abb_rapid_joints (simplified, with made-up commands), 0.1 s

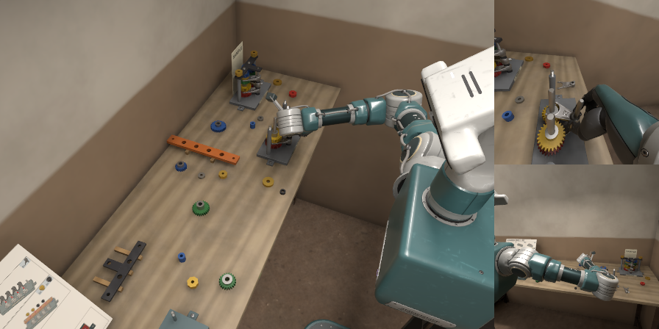R joints 20 70 -33 110 27 -108 151, 438 -484 77, 36 -24 -90, -47 -88 4, 7, tips 15 31 124, 15 62 125, 7 44 66, -10 40 59, -21 40 53. Torso joints 750. Base. Camera 213 427 924, 26 -62 -74, -92 -39 0
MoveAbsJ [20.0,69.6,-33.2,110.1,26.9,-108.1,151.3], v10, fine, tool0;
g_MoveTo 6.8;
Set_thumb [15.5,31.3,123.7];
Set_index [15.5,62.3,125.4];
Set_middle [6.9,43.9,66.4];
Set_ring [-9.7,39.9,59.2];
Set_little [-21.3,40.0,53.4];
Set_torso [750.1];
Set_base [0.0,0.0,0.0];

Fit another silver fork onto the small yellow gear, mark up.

MoveAbsJ [19.5,72.8,-34.9,112.0,28.0,-103.6,150.4], v150, fine, tool0;
g_MoveTo 0.0;
Set_thumb [16.4,44.0,119.8];
Set_index [18.1,46.8,120.5];
Set_middle [6.9,43.9,63.5];
Set_ring [-9.7,41.0,57.3];
Set_little [-21.2,40.9,51.8];
Set_torso [752.1];
